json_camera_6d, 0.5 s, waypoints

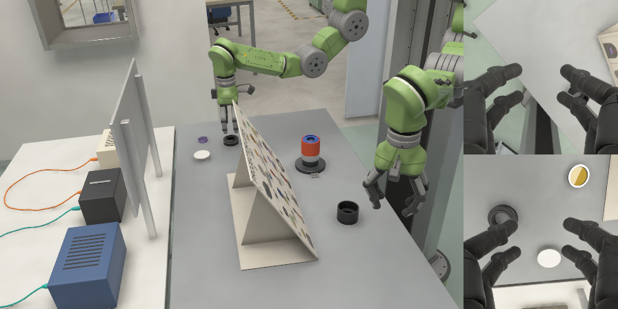R -3 -102 1419, 9 85 53, -1 53 -85, 50, tips 18 -33 146, 18 33 147, -18 34 146, -18 -33 146. L 341 100 875, 9 84 53, -88 -19 44, 42, tips 18 29 147, 18 -29 147, -18 -29 146, -18 29 147. Base. Camera 1625, -8 -85 -53
{"right": {"position": [-0.003, -0.102, 1.419], "rotation": [0.996, -0.071, -0.059, -0.013, 0.529, -0.848], "gripper": 0.050, "thumb": [0.018, -0.033, 0.146], "index": [0.018, 0.033, 0.147], "middle": [-0.018, 0.034, 0.146], "ring": [-0.018, -0.033, 0.146]}, "left": {"position": [0.341, 0.100, 0.875], "rotation": [-0.474, 0.505, -0.721, -0.876, -0.190, 0.443], "gripper": 0.042, "thumb": [0.018, 0.029, 0.147], "index": [0.018, -0.029, 0.147], "middle": [-0.018, -0.029, 0.146], "ring": [-0.018, 0.029, 0.147]}, "base": [0.000, 0.000, 0.000]}

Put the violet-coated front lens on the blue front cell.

{"right": {"position": [-0.131, -0.095, 1.547], "rotation": [0.996, -0.065, -0.056, -0.013, 0.530, -0.848], "gripper": 0.051, "thumb": [0.018, -0.033, 0.146], "index": [0.018, 0.033, 0.146], "middle": [-0.018, 0.033, 0.147], "ring": [-0.018, -0.034, 0.146]}, "left": {"position": [0.340, 0.099, 0.876], "rotation": [-0.474, 0.506, -0.721, -0.876, -0.189, 0.444], "gripper": 0.042, "thumb": [0.018, 0.029, 0.147], "index": [0.018, -0.029, 0.147], "middle": [-0.018, -0.029, 0.146], "ring": [-0.018, 0.028, 0.146]}, "base": [0.000, 0.000, 0.000]}
